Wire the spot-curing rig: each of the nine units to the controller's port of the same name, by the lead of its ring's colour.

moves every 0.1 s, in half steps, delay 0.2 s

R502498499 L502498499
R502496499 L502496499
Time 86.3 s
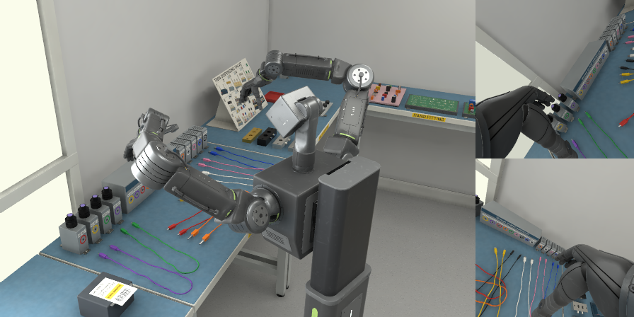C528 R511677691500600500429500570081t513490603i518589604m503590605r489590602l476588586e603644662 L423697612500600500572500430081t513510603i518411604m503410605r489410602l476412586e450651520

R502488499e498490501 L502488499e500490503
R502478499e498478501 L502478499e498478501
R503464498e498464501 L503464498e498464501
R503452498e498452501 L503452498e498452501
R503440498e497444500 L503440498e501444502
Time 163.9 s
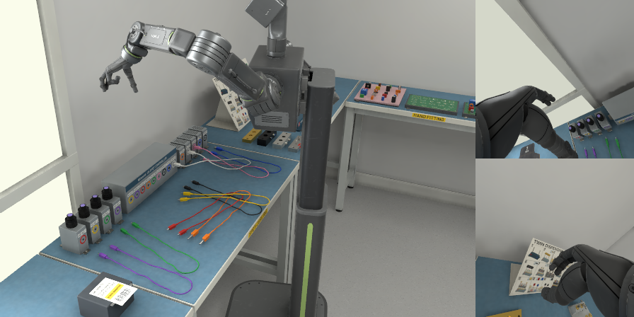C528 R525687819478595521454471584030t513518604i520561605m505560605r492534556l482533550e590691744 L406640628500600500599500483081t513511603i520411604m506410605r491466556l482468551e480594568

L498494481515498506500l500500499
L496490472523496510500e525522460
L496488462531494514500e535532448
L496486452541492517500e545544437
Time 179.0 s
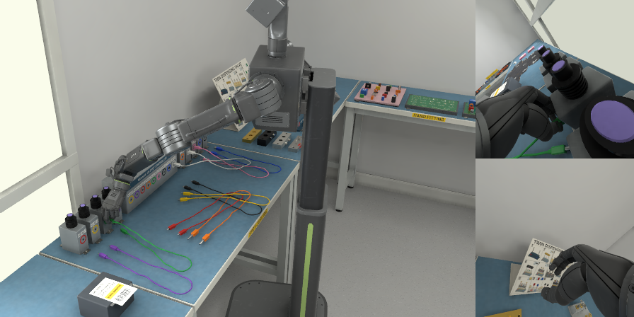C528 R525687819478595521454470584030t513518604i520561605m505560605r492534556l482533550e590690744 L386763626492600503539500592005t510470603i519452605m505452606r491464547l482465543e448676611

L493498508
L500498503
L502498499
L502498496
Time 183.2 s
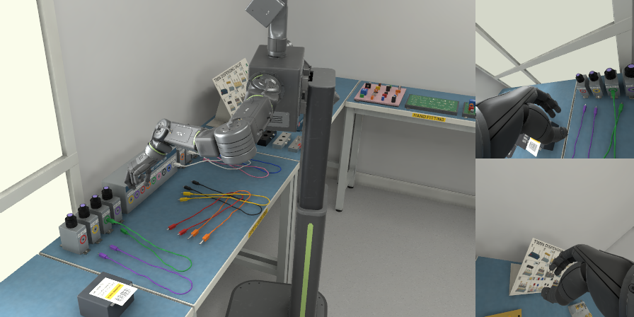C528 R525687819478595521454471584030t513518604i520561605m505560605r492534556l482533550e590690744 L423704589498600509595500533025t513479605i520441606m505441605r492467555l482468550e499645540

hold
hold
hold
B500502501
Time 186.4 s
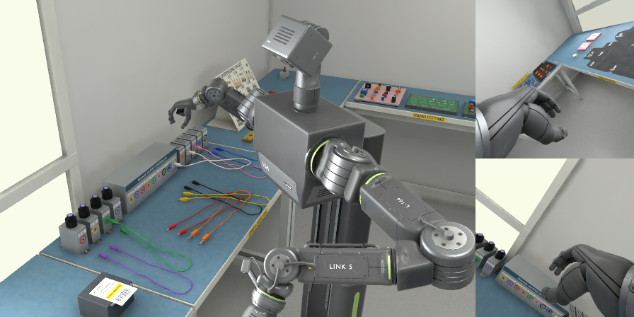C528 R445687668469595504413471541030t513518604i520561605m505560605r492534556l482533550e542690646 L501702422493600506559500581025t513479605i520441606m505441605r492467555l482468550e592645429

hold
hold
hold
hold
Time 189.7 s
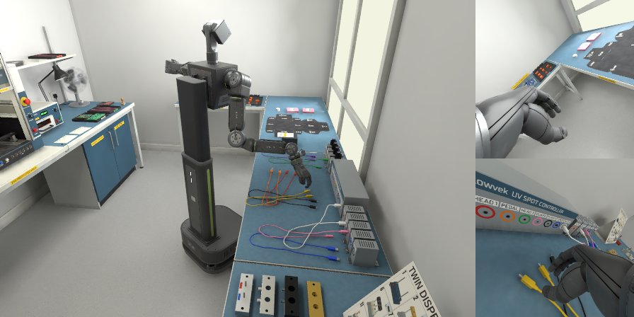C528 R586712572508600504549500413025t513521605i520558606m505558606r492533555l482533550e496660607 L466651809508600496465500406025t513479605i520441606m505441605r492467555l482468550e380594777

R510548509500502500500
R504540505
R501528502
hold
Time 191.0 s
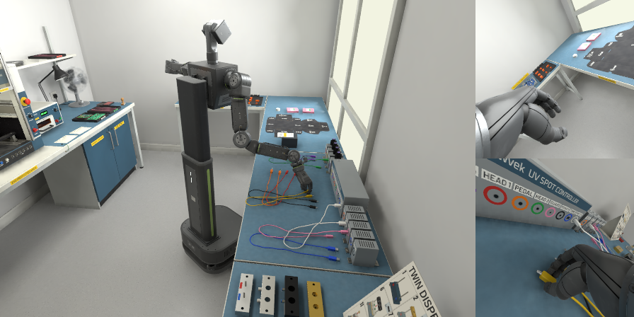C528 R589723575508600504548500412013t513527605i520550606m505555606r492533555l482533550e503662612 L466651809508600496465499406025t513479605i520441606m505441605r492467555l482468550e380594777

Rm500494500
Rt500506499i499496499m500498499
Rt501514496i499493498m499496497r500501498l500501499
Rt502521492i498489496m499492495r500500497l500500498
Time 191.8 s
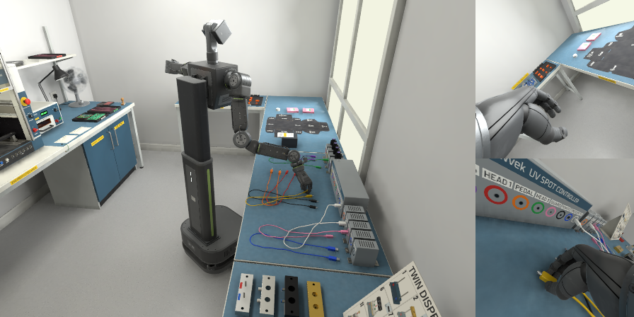C528 R589723575508600504548500412007t512529604i520548605m505549605r492534553l482533548e503662612 L466651809508600496465499406025t513479605i520441606m505441605r492467555l482468550e380594777

Rr500500498l500500498
hold
Rr500500498l500500498
R499498498
R499480498
R500458500r500501499l500501499
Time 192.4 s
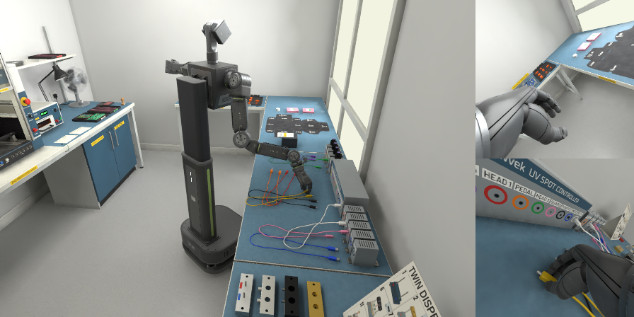C528 R589723575508600504548500412007t513529604i520548605m505549605r492534549l482533544e503662612 L466651809508600496465499406025t513479605i520441606m505441605r492467555l482468550e380594777

R501434504
R504420509500502500500
R514416529500508500500e502500499
R522422549500516500500i497489495m500492496r499501499l500501499
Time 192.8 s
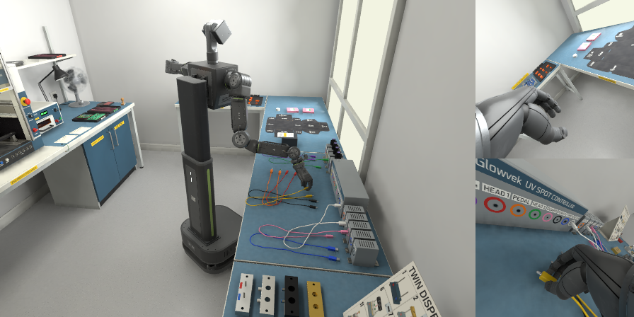C528 R589717575508600504548500412007t513529604i520548606m505549605r492534548l482534543e502662611 L466651809508600496465499406025t513479605i520441606m505441605r492467555l482468550e380594777

R531442567500528500500
R537466578500538500500
R539484581500546500500e573524613
R539494583500548500500e589522658
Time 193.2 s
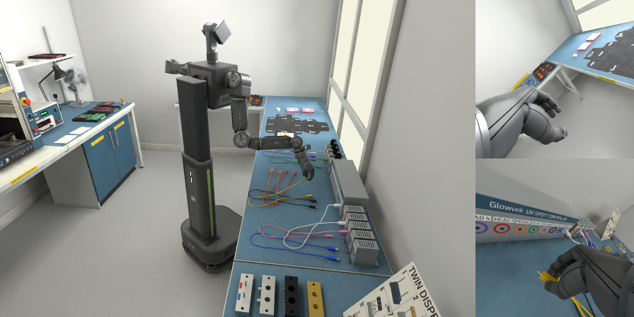C528 R592706583508600503539500408007t513529604i519548605m506549605r491535547l482535542e503663613 L466651809508600497465500406025t513479605i520441606m505441605r492467555l482468550e380594777

R538498586500550500500e596508682
R537502589500548500500e596490677
R537506589501548502500e591474653
R536512585500546500500e584464624
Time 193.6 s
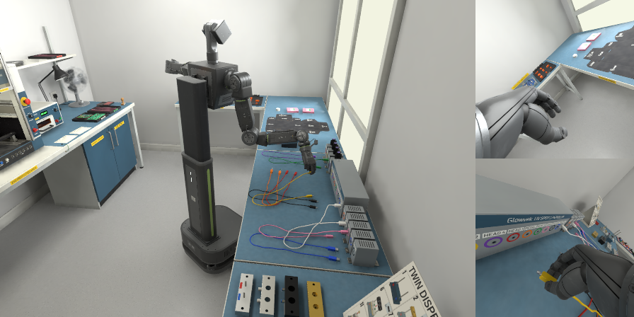C528 R598704595509600501514500401007t513529604i519548605m506549605r491535547l482535542e515666633 L466651809508600497465500406025t513479605i520441606m505441605r492467555l482468550e380594777

R530514570500538500500e568464589
R523514553500528500500e550468560
R514510531500518500500e534476538
R507506517e522484528
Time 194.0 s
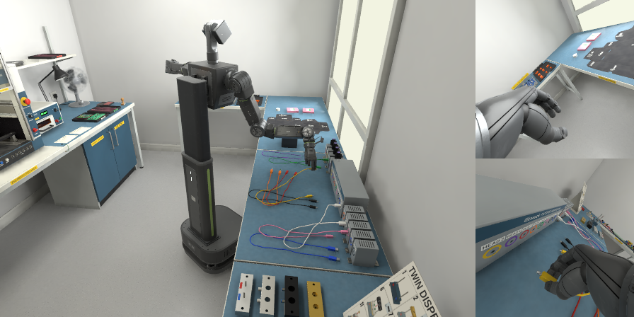C528 R604706608509600499491500400007t513529604i519548605m506549605r491535547l482535542e528662654 L466651809508600496465499406025t513479605i520441606m505441605r492467555l482468550e380594777

R503502507e515488522
Re512492519
hold
Re508492516
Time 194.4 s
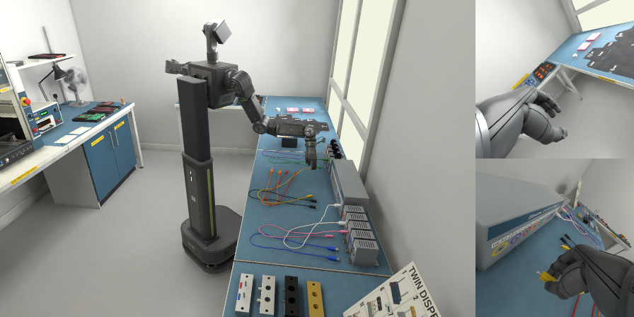C528 R605707611509600499485500401007t512529604i519548605m506549605r491535547l482535542e532659659 L466651809508600496465499406025t513479605i520441606m505441605r492467555l482468550e379594777

hold
R499500498
hold
hold
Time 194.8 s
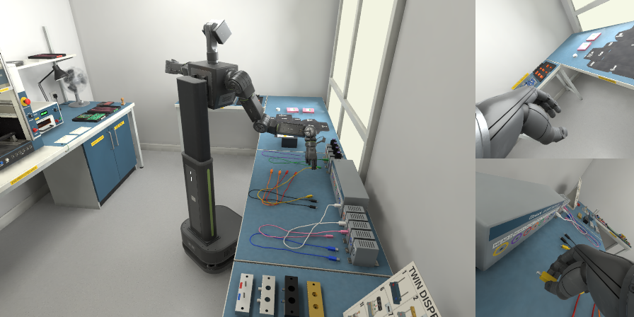C528 R605707611509600499485500401007t512529604i519548605m506549605r491535547l482535542e533658662 L466651809508600496465499406025t513479605i520441606m505441605r492467555l482468550e379594777

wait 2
R521506494500504500500e532484500
R545514489500506500500e561466497
R572522486500508500500e590450482
R587526485499508498500e596446460
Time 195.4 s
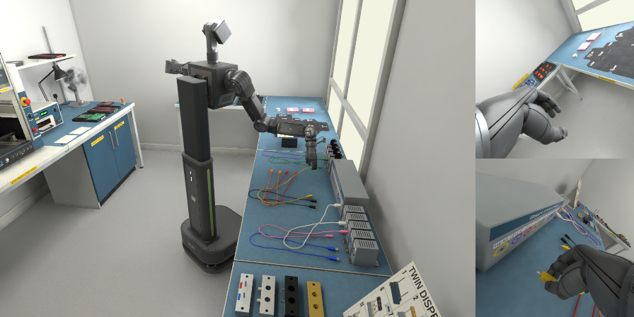C528 R606708611509600499484500401007t512529604i519548605m506549605r491535547l482535542e534657662 L466651809508600496465499406025t513479605i520441606m505441605r492467555l482468550e380594777

R580520485499508498500
R564510488
R543502489
R529498493
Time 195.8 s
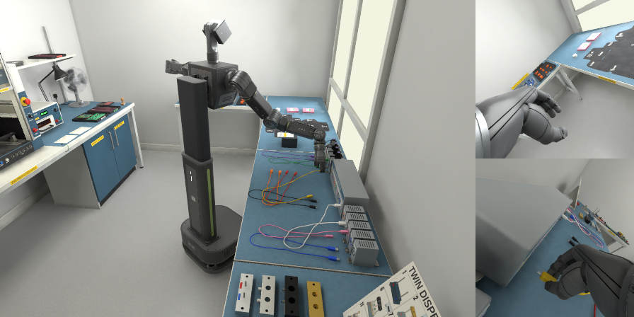C528 R619711609509600498480499402007t512529604i519548605m506549605r491535547l482535542e548650658 L466651809508600496465499406025t513479605i520441606m505441605r492467555l482468550e379594777

R521498494
R518498497i499490497r500501500
R514500497
hold
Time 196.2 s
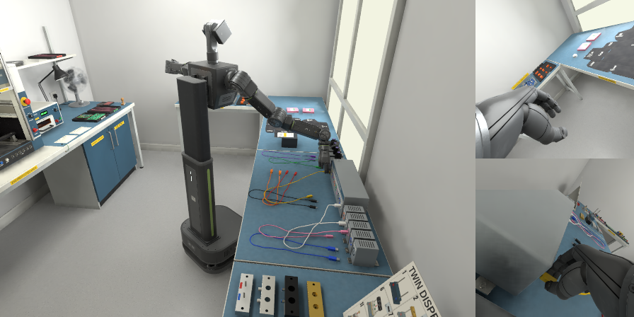C528 R624712608509600498479499402007t512529604i519548605m506549605r491535547l482535542e554645652 L466651809508600496465499406025t513479605i520441606m505441605r492467555l482468550e379594777

hold
hold
Rt505520492i498490496m498490496
hold
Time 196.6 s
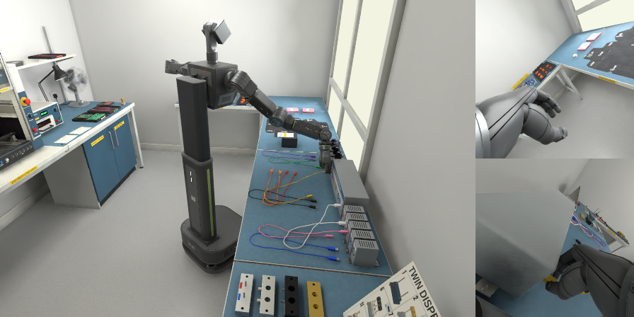C528 R625711607509600498479500402007t511529604i520547606m506550605r491536547l482535542e556644650 L466651809508600496465500406025t513479605i520441606m505441605r492467555l482468550e380594777

Rt506525489i497487495m499488495l500500501
R506500500t509537477i495480490m499481490
R510500503t510543469i495476486m499477486
R512500504t510543468i494474485m498475484
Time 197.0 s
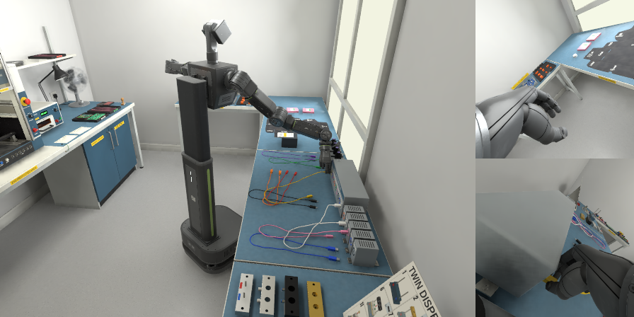C528 R625712608509600498479500402006t511530604i520548606m505550605r491536547l482535543e556644650 L466651809508600496465499406025t513479605i520441606m505441605r492467555l482468550e380594777

R517500504
Rt512542469
hold
hold
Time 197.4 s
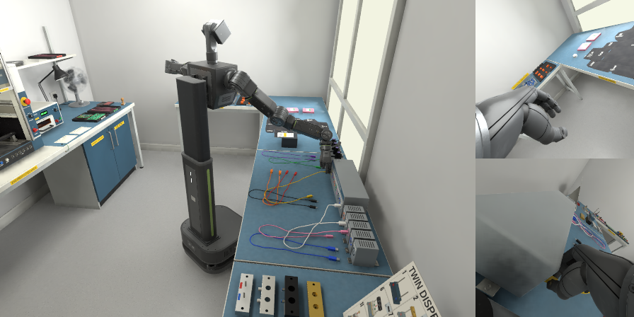C528 R626712608509600498479500402005t510532603i520548606m505550605r491536547l481535543e557643649 L465651809508600496465500406025t513479605i520441606m505441605r492467555l482468550e380594777

hold
Ri494472484
hold
R511500500
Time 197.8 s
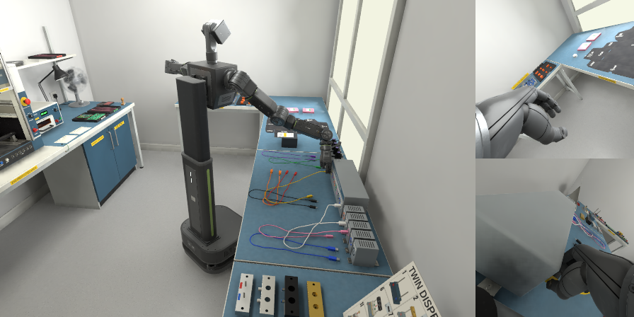C528 R626712608509600498479500402005t511531603i520548606m505550605r491536547l481535543e558642648 L465651809508600496465500406025t513479605i520441606m505441605r492467555l482468550e380594777

R513500501
R515500500
R519500503t509542469i494473485l500500499
R521502505
R525502503
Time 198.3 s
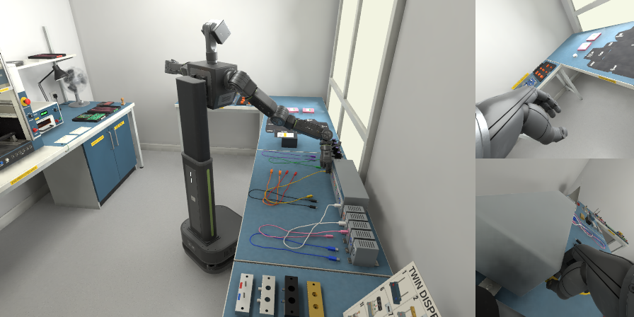C528 R626711608509600498479500402005t511531603i520548606m505550605r491536547l481535543e558642648 L465651809508600496465500406025t513479605i520441606m505441605r492467555l482468550e380594777

R523502504
R519500503
R517500504
hold
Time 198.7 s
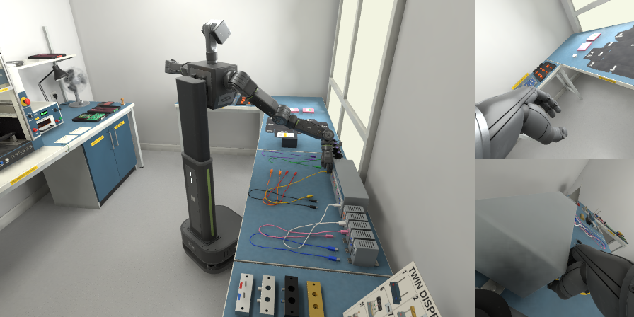C528 R627712608509600497478499402005t509532603i520549606m504550606r491536547l481535542e560640646 L465651809508600497465500406025t513479605i520441606m505441605r492467555l482468550e380594777

R514500503
R509500501
R501500497
R497500497
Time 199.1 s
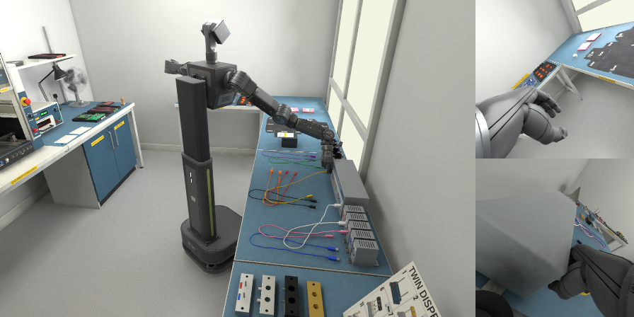C528 R628712608509600497478499402005t508532603i520549606m504550606r491536547l481535542e561639645 L465651809508600496465500406025t513479605i520441606m505441605r492467555l482468550e380594777

R494500496
hold
hold
hold
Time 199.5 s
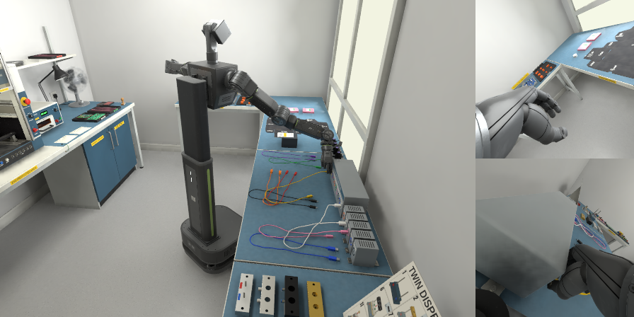C528 R627712608509600498479500402005t510532603i520549606m505550606r491536547l481535542e559641648 L466651809508600496465499406025t513479605i520441606m505441605r492467555l482468550e380594777

hold
hold
Rt507535479i495479490m499481489
Rt502513495i498493497m500493497
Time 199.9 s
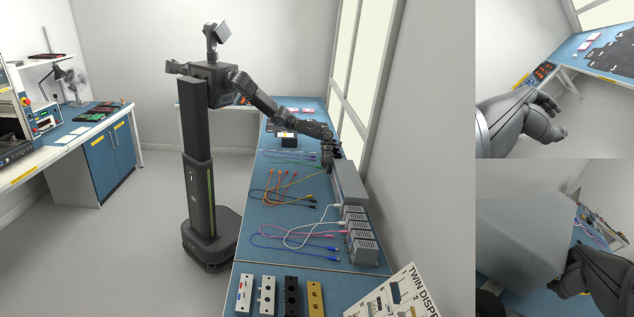C528 R627712608509600498479500402005t510532603i521548606m505550606r491536547l481535542e558642648 L466651809508600496465499406025t513479605i520441606m505441605r492467555l482468550e379594777

Rt500499500i500501500m500501500
Rt500499500i500501500
Rt500499500i500502500m500502500
Rt500499500i500502500m500502500
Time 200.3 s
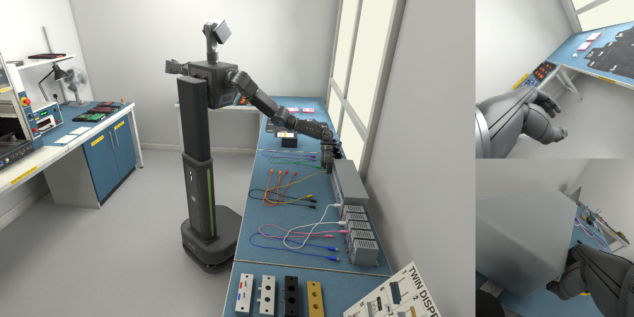C528 R627712608510600498479500402009t510529604i521550606m505551606r491536547l481535542e558642648 L466651809508600496465499406025t513479605i520441606m505441605r492467555l482468550e379594777

Rt501496500i500506500m500505500r500499501l500500501
Rt502491500i500508499m500507499r500500503l501498502
Rm500504499r500499505l501499503
Rt502496501i499503500r500499503l500499504
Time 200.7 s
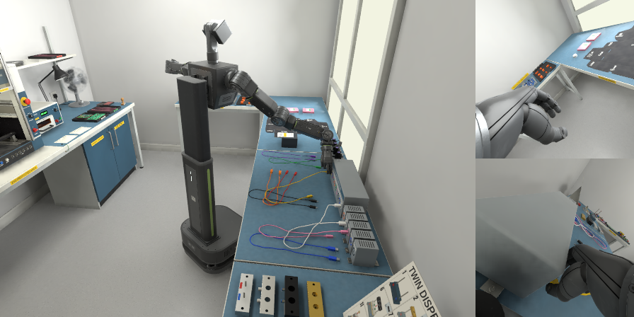C528 R627712608509600498479500402016t510526604i521554606m505555606r491536548l481535543e558642648 L466651809508600496465499406025t513479605i520441606m505441605r492467555l482468550e379594777

R495496498i499500500r500498504l500499502
R486480501l501498503
R469464504r500499503l501499503e466522561
R444454509500496500500e447530590
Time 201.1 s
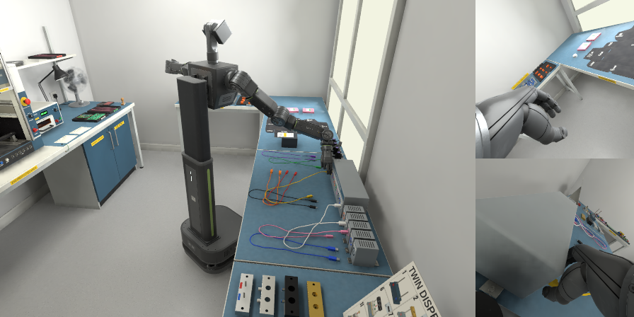C528 R627711608510600498479500402026t512520605i520558606m505558605r492534553l481533547e558642648 L466651809508600496465499406025t513479605i520441606m505441605r492467555l482468550e379594777

R422452509501492502500
R414456506497480503500
R419460498493468503500l500500501
R442462489488460503500
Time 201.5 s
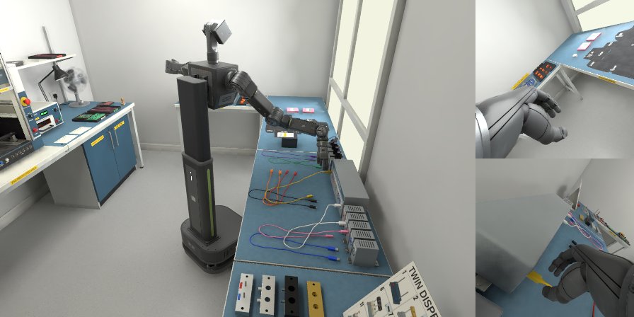C528 R619705609510600499482501402025t512520605i520558605m505558605r492533555l482532549e551646659 L466651809508600496465499406025t513479605i520441606m505441605r492467555l482468550e379594777

R467462481484454502500e435536515
R484462476483452500500e442540491
R494464474483452500500e443544469
R496462474484452498500e441546455
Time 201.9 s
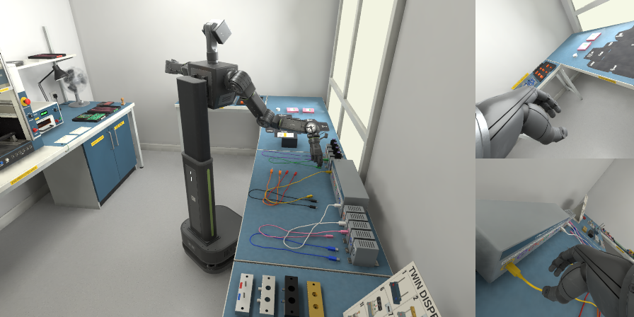C528 R610699607509599495502495400025t512520605i520558605m505558605r492533555l482532550e539652668 L466651809508600496465499406025t513479605i520441606m505441605r492467555l482468550e379594777

R497462475486452497500e439544444
R494460474488452496500e438542436
R494460474487450494500
R494458474489450494500
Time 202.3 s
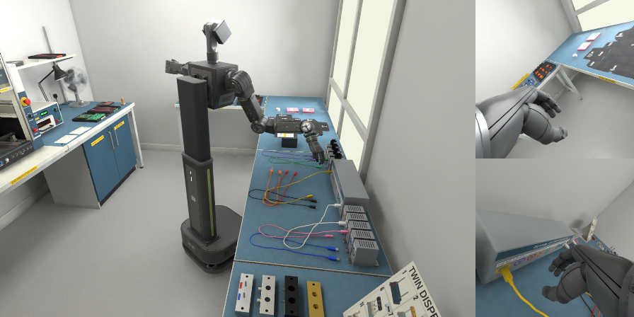C528 R610693603512599489527486405025t512520605i520558605m505558605r492533555l482532550e530659662 L466651809508600496465499406025t513479605i520441606m505441605r492467555l482468550e379594777

R493456472488450492500
R492454473488452492500
R489452472490452491500
R487448473490452491500
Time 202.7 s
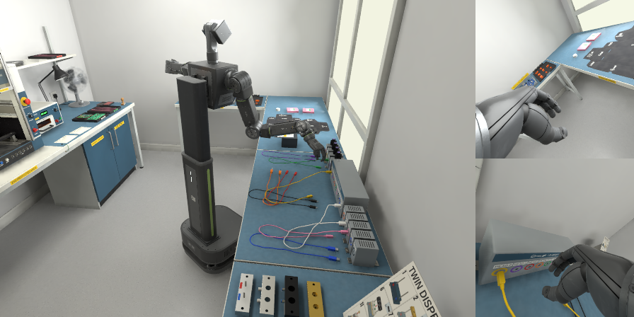C528 R609687600519597487551479417025t512520605i520558605m505558605r492533555l482532550e521664653 L466651809508600496465499406025t513479605i520441606m505441605r492467555l482468550e380594777

R486446471492450490500
R484444472492450490500
R483440472494450490500
R478436472494450491500
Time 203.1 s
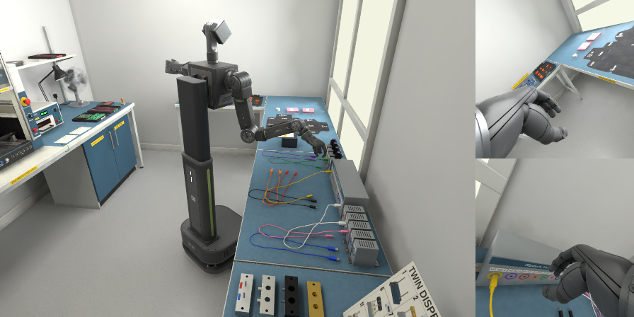C528 R608679596526596487569472434025t512520605i520558605m505558605r492533555l482532550e514667643 L466651809508600496465499406025t513479605i520441606m505441605r492467555l482468550e380594777

R474428474496450491500
R468420474497450493500
R462410474499450492500e451468377
R452396476500452496500e446448358
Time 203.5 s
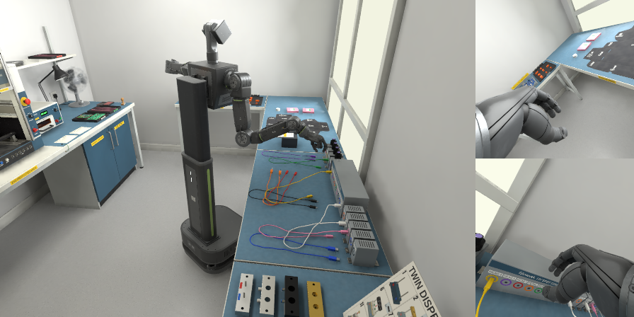C528 R605669592534594492583467455025t512520605i520558605m505558605r492533555l482532550e507667628 L466651809508600496465499406025t513479605i520441606m505441605r492467555l482468550e380594777

R442386478502456499500e441428345
R434380485502464506500e437406340
R431382493502474510500e438388348
R438400501503484512500e448390374
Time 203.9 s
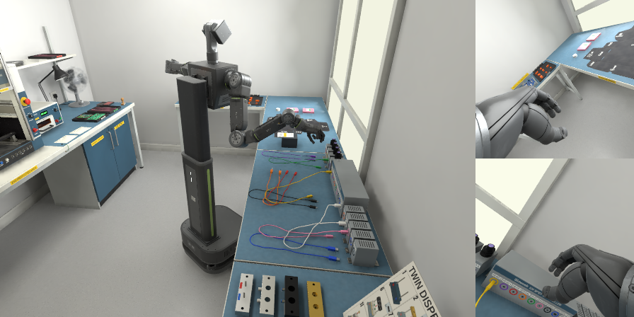C528 R598653588537593500590464477025t512520605i520558605m505558605r492533555l482532550e499660608 L466651809508600496465499406025t513479605i520441606m505441605r492467555l482468550e380594777

R452422504503492512500e459406407
R469452504e475436443
hold
hold
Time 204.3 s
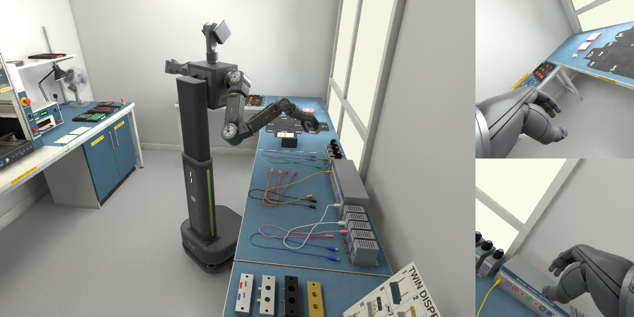C528 R588638588531595504594469485025t512520605i520558605m505558605r492533555l482532550e490644587 L466651809508600496465500406025t513479605i520441606m505441605r492467555l482468550e380594777

hold
hold
hold
hold
hold
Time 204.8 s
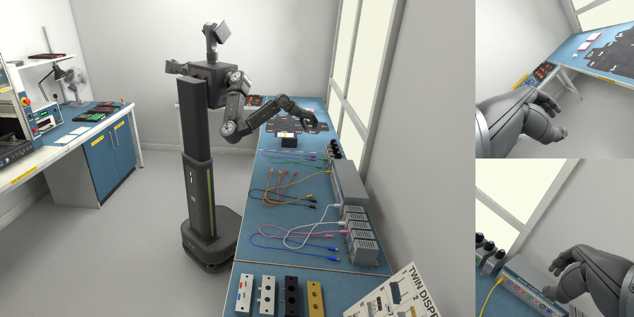C528 R587636588530595504594471485025t512520605i520558605m505558605r492533555l482532550e489640583 L466651809508600496465500406025t513479605i520441606m505441605r492467555l482468550e380594777

B500496497
B499489491
B498480485
B496471478
B495463472
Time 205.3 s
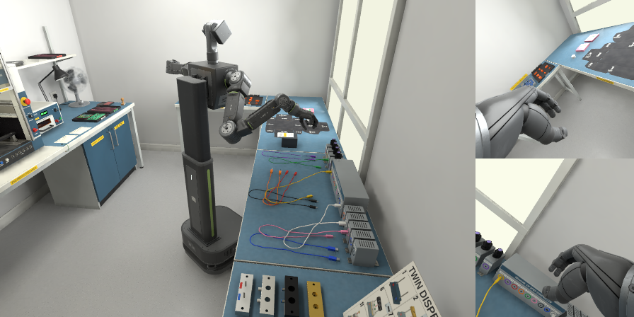C528 R587635585530595503594471484025t512520605i520558605m505558605r492533555l482532550e489640581 L469651808508600496464499407025t513479605i520441606m505441605r492467555l482468550e382594777

B495456467
B494450462
B493444457
B492439453
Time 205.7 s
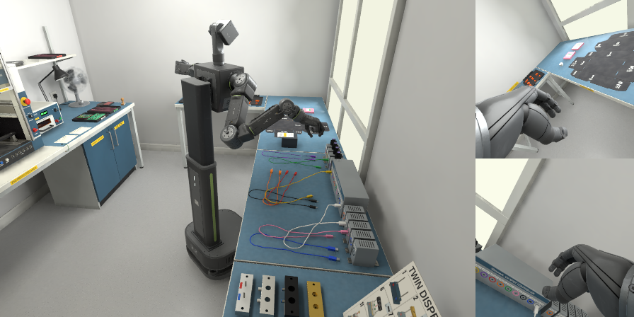C528 R589636560530595501593471476025t512520605i520558605m505558605r492533555l482532550e491640567 L490651792508600496456500410025t513479605i520441606m505441605r492467555l482468550e399594770

B491435451
B490432448
B490430446
B490429445
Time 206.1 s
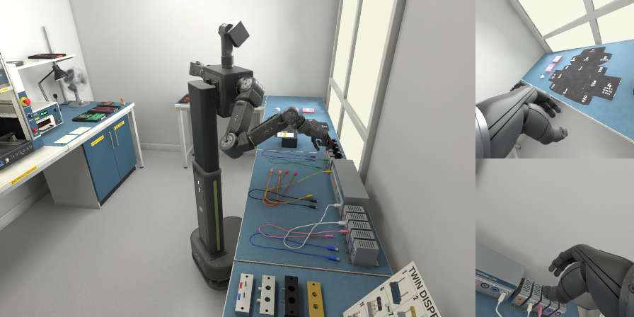C528 R588636521530595497588471464025t512520605i520558605m505558605r492533555l482532550e491640542 L521651764507600494444499417025t513479605i520441606m505441605r492467555l482468550e426594755

B490429446
B490430447
B490433448
B491436450
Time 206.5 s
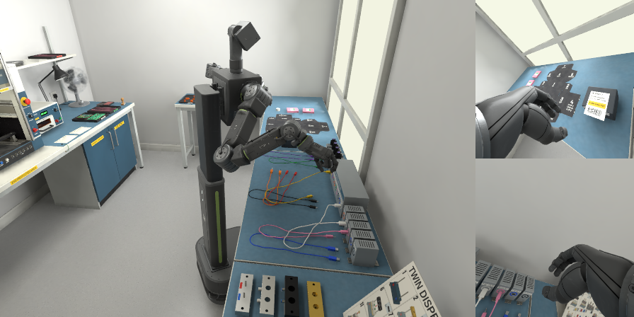C528 R579636477529595493582471450025t512520605i520558605m505558605r492533555l482532550e487640513 L551651727506600494432499427025t513479605i520441606m505441605r492467555l482468550e456594734

B492440454
B493444458
B493450462
B494457467
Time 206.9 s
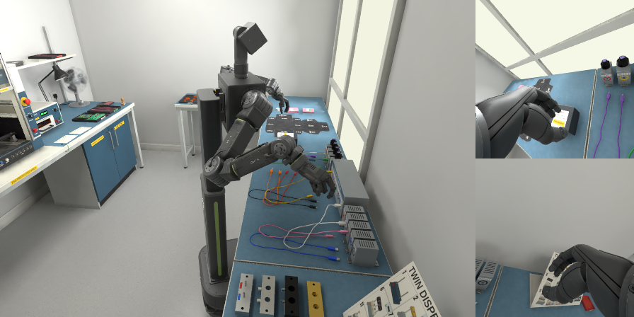C528 R566636438528595489574471439025t512520605i520558605m505558605r492533555l482532550e479640487 L573651690505600493423500437025t513479605i520441606m505441605r492467555l482468550e480594710

R498496505 B496465473
R498496507500500500500 B497472479
R498496507 B498480485
B499489491
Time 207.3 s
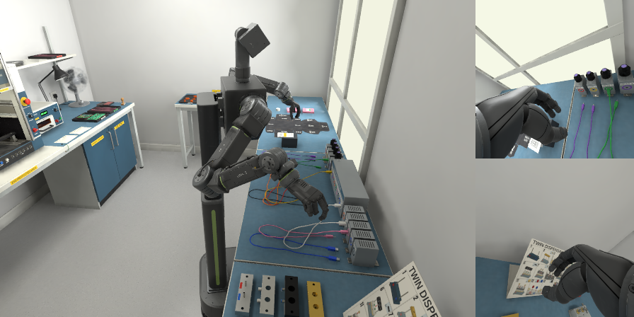C528 R554636415527595486568471433025t512520605i520558605m505558605r492533555l482532550e471640470 L584650665505600493417500444025t513479605i520441606m505441605r492467555l482468550e494594691

hold
hold
hold
hold
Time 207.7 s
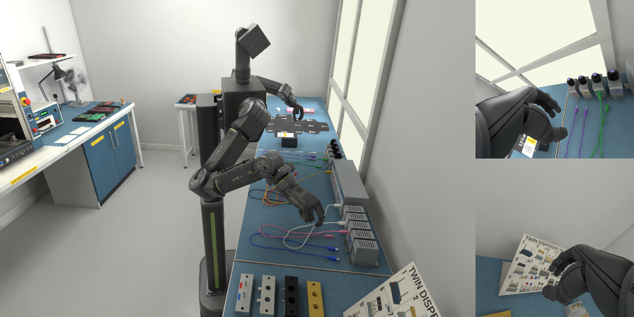C528 R551636410527595486567471431025t512520605i520558605m505558605r492533555l482532550e469640465 L586651659504600493416500446025t513479605i520441606m505441605r492467555l482468550e498594686

hold
hold
L506520500500492500500
L517544506500482500500
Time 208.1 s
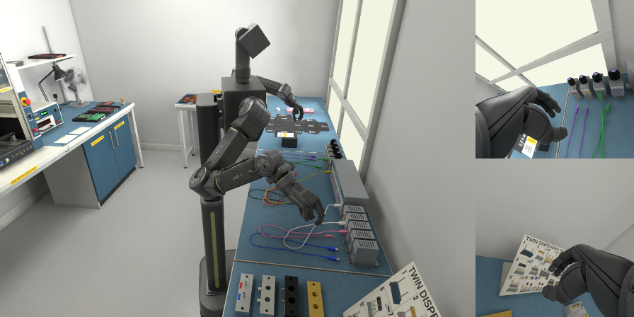C528 R551636410527595486567471431025t512520605i520558605m505558605r492533555l482532550e469640465 L586651660504600492416500446025t513479605i520441606m505441605r492467555l482468550e498594686

L531574513500470500500
L543596515500460500500
L550610517502454499500
L552616516502452499500
